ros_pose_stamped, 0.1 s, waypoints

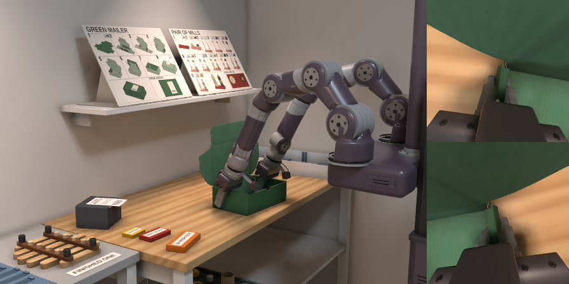R 554 -123 19, 41 -2 -91, -5 -100 0, 13. L 567 111 26, 44 -2 -90, -4 -100 0, 14. Base. Camera -542 1564 574, 61 -77 -18, -79 -62 0
right_pose: {position: {x: 0.5539, y: -0.1233, z: 0.0193}, orientation: {x: 0.978, y: -0.023, z: 0.207, w: 0.003}}
right_gripper: {position: 0.0134}
left_pose: {position: {x: 0.5666, y: 0.1115, z: 0.0264}, orientation: {x: 0.975, y: -0.017, z: 0.223, w: 0.004}}
left_gripper: {position: 0.0140}
base: {forward: 0.0000, left: 0.0000, turn_left: 0.000}

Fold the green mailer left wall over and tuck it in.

right_pose: {position: {x: 0.5551, y: -0.1247, z: 0.0053}, orientation: {x: 0.978, y: -0.026, z: 0.208, w: 0.006}}
right_gripper: {position: 0.0098}
left_pose: {position: {x: 0.5677, y: 0.1128, z: 0.0079}, orientation: {x: 0.976, y: -0.015, z: 0.215, w: 0.003}}
left_gripper: {position: 0.0093}
base: {forward: 0.0000, left: -0.0001, turn_left: 0.000}
